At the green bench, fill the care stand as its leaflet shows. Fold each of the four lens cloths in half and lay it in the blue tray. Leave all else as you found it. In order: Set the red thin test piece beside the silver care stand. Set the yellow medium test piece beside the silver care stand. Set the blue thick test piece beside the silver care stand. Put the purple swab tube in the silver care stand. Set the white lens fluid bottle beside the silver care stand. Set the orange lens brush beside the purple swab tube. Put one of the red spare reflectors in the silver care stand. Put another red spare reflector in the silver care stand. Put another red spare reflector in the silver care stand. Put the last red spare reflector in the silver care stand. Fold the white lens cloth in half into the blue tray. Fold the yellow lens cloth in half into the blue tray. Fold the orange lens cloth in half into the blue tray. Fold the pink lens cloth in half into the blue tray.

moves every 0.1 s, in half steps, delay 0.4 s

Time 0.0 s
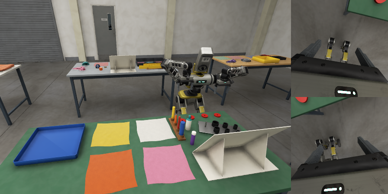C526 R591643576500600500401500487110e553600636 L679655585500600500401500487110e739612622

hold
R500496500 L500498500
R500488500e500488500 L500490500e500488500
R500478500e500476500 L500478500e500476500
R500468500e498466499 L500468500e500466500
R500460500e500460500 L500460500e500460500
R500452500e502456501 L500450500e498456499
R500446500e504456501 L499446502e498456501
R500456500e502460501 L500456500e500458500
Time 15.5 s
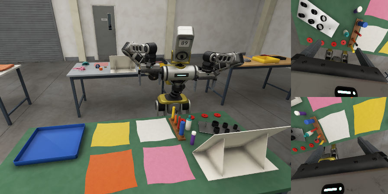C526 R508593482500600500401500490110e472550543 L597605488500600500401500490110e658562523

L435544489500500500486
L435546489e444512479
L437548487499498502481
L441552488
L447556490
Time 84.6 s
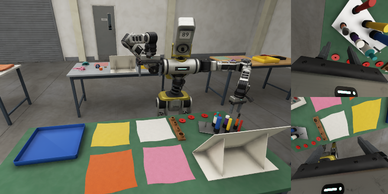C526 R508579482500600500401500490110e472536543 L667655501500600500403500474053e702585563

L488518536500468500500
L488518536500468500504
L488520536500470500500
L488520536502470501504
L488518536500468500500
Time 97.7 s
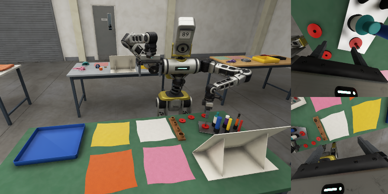C526 R508579482500600500401500490110e472536543 L620667512500600499475499403078e687593532

L516526540
L511518528
L507510512
hold
L500500500
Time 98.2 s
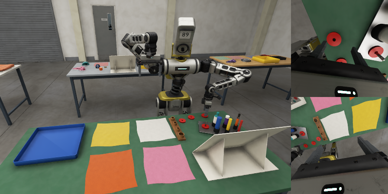C526 R508579482500600500401500490110e472536543 L627675531500600500475500403081e695598545

hold
L500500500
L502504501
L502510501
L502518501
L500522500
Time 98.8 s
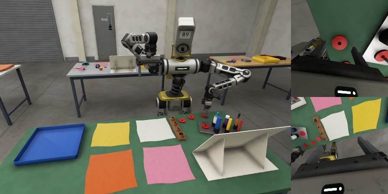C526 R508579482500600500401500490110e472536543 L628677533500600500475500403081e695598546

L500522500
L500520500
L500516500
L500510500
hold
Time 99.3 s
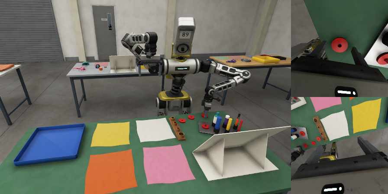C526 R508579482500600500401500490110e472536543 L629682534500600500476500403081e695601546

L500502500
L500500500500500500460
L500500500500500500460
L500500500500500500460
L500500500500500500490
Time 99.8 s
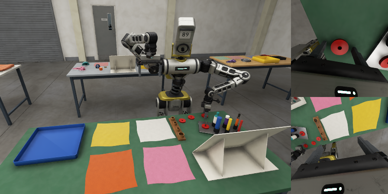C526 R508579482500600500401500490110e472536543 L629684534500600500475500403081e695602546

L500500500500500500490
L500500500500500500490
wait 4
L499484498
L496466493
L490452477e493474481
L482448458
L476452442
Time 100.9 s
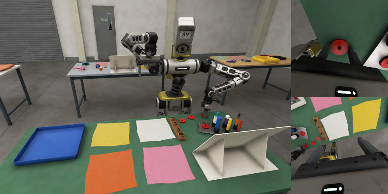C526 R508579482500600500401500490110e472536543 L629684534500600500475500403054e695602546

L473460431
L473468424
L476474421
L476482419e464482455
L478488420498500499500e462486457
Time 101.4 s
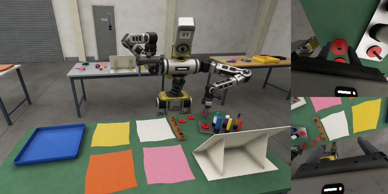C526 R508579482500600500401500490110e472536543 L624671523500600500475500403054e691595538

L481492424
L486496436
L491508456
L494516476
L497512489
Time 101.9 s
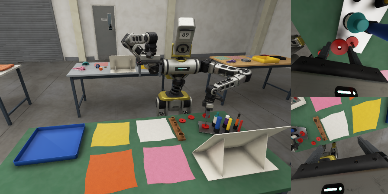C526 R508579482500600500401500490110e472536543 L618665501500600500475500403054e681592526

hold
hold
hold
L502502501
L502506501
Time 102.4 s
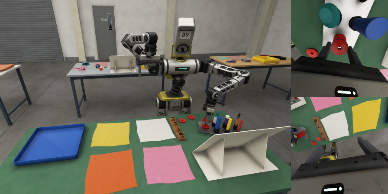C526 R508579482500600500401500490110e472536543 L615667492500600500475500403054e678593523

L500508500
L500510500
L500510500
L500510500
L500512500
L500512500
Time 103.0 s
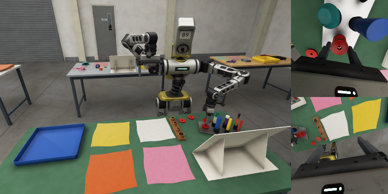C526 R508579482500600500401500490110e472536543 L616669492500600500475500403054e678594523

L500510500
L500510500
L500512500
L500512500
L500510500
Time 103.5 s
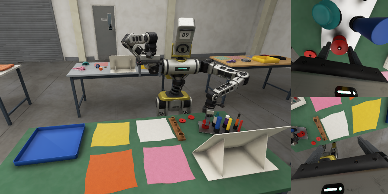C526 R508579482500600500401500490110e472536543 L616672492500600500475500403054e677596523

L500510500
L502512501
L502512501
L500510500
L500510500
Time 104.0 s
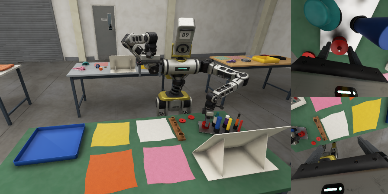C526 R508579482500600500401500490110e472536543 L616675492500600500475500403054e677597523

L500512500
L500512500
L500508500
hold
hold
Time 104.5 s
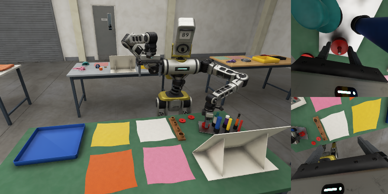C526 R508579482500600500401500490110e472536543 L616678492500600500475500403054e677599522

L500500500
hold
hold
hold
L500500500500500500518
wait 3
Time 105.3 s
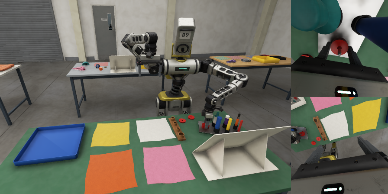C526 R508579482500600500401500490110e472536543 L616679492500600500475500403054e676600522

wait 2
L500486500
L500468500
L498448506
L494438515500500500503
L481456538
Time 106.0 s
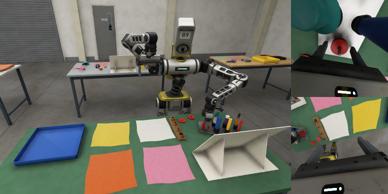C526 R508579482500600500401500490110e472536543 L616678492500600500475500403072e677599523

L468482564502500501503e499490498
L463500575e488500491
L463510575500502500500
L468518566500510500500
L471520554500520500500
